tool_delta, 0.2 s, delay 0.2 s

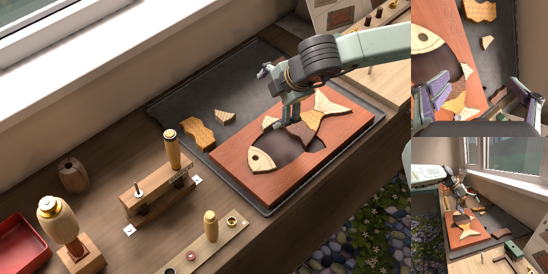R 103 760 748, -28 86 43, -34 -51 79, 112. Base. Camera 876, -5 76 65, 100 7 0

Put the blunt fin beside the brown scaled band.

R560555539517502496500 B500500500
